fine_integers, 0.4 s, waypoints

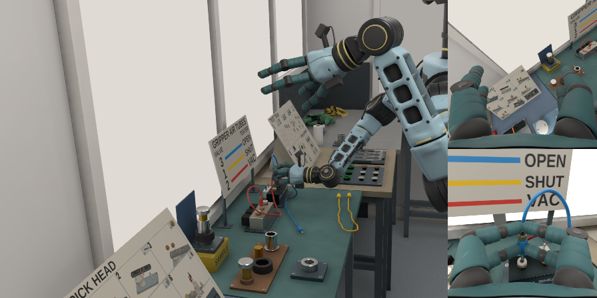R 635 -272 123, 99 -14 -4, -14 -99 0, 0, tips 19 -5 109, 19 7 110, -19 10 108, -19 -10 108. L 394 439 559, 85 -21 -48, -43 -80 -41, 112, tips 19 66 131, 19 -66 131, -19 -66 131, -19 66 131. Base. Camera 147 1458 737, 35 -90 -27, -94 -34 -7
63494,-27202,12260,21897,-1561,21030,0,1857,-548,10930,1857,715,10988,-1857,1017,10772,-1857,-984,10786,39426,43894,55897,-24305,9299,-15343,11170,1858,6612,13103,1857,-6615,13100,-1857,-6615,13100,-1857,6615,13100,0,0,0

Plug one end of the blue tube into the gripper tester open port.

63860,-27153,10990,21967,-1712,20955,48,1857,321,10232,1857,-667,9886,-1857,15,9974,-1857,65,9991,39480,43867,55887,-24291,9300,-15348,11170,1858,6612,13103,1857,-6616,13100,-1857,-6616,13100,-1857,6616,13100,47,71,6
